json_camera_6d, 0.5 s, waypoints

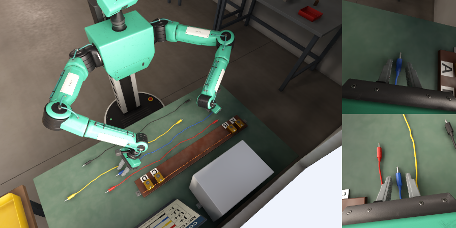R -253 291 1087, -52 75 41, -61 -66 44, 31. L 289 -41 1316, 51 12 85, 59 67 -45, 31. Base. Camera 1088, 1 -56 -83
{"right": {"position": [-0.253, 0.291, 1.087], "rotation": [-0.601, 0.023, -0.799, -0.608, -0.663, 0.438], "gripper": 0.031}, "left": {"position": [0.289, -0.041, 1.316], "rotation": [0.624, -0.736, -0.264, 0.595, 0.666, -0.450], "gripper": 0.031}, "base": [0.000, 0.000, 0.000]}

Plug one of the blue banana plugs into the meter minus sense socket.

{"right": {"position": [-0.254, 0.297, 1.095], "rotation": [-0.599, 0.023, -0.801, -0.613, -0.656, 0.440], "gripper": 0.031}, "left": {"position": [0.290, -0.035, 1.327], "rotation": [0.624, -0.736, -0.262, 0.595, 0.666, -0.451], "gripper": 0.031}, "base": [0.000, 0.000, 0.000]}
